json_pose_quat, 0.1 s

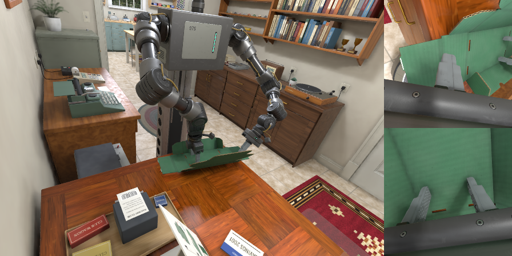R 387 -103 16, 2 13 -99, 99 -14 0, 60. L 462 146 44, 1 -61 -80, -36 -75 56, 0. Base. Camera 1027 -567 668, -72 47 -52, 48 87 13
{"right": {"position": [0.387, -0.103, 0.016], "rotation": [0.044, -0.753, -0.655, -0.051], "gripper": 0.060}, "left": {"position": [0.462, 0.146, 0.044], "rotation": [0.313, 0.932, -0.169, 0.064], "gripper": 0.000}, "base": [0.000, 0.000, 0.000]}

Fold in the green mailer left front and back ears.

{"right": {"position": [0.387, -0.104, 0.009], "rotation": [0.046, -0.753, -0.655, -0.052]}, "left": {"position": [0.494, 0.143, 0.037], "rotation": [0.320, 0.935, -0.149, -0.011]}}
